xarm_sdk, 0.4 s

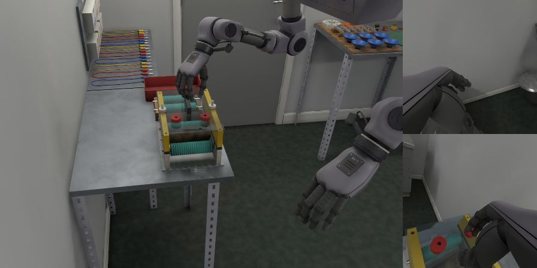R 340 -224 234, 0 11 -99, 95 32 4, 37, tips 15 22 124, 23 73 126, 5 75 125, -13 74 122, -34 75 109. L 355 387 285, 0 0 -100, -100 0 0, 96, tips 15 12 123, 26 -105 124, 5 -106 125, -16 -106 122, -40 -102 103. Base. Camera 840 729 836, -39 -71 -58, -88 47 2
right.set_servo_cartesian([339.8, -224.1, 233.5, 178.0, -6.2, 108.6])
right.set_gripper_position(331)
right.move_thumb(15.1, 21.6, 124.0)
right.move_index(22.9, 73.4, 125.5)
right.move_middle(5.0, 74.7, 124.9)
right.move_ring(-13.2, 74.4, 121.5)
right.move_little(-34.0, 75.4, 109.2)
left.set_servo_cartesian([355.2, 387.1, 285.3, 180.0, 0.0, -90.0])
left.set_gripper_position(850)
left.move_thumb(15.0, 12.0, 123.1)
left.move_index(25.9, -105.4, 124.4)
left.move_middle(5.0, -106.2, 125.3)
left.move_ring(-16.1, -106.3, 121.7)
left.move_little(-39.7, -102.0, 103.2)
base.move(0.0, 0.0, 0.0)

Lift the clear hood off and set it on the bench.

right.set_servo_cartesian([343.2, -236.6, 242.0, 178.4, -7.8, 96.7])
right.set_gripper_position(358)
right.move_thumb(15.1, 19.4, 124.2)
right.move_index(22.9, 74.5, 125.6)
right.move_middle(5.0, 75.1, 124.7)
right.move_ring(-13.7, 74.3, 121.5)
right.move_little(-33.8, 75.2, 109.2)
left.set_servo_cartesian([355.3, 387.2, 285.4, 180.0, 0.0, -90.0])
base.move(0.1, -0.2, 0.0)
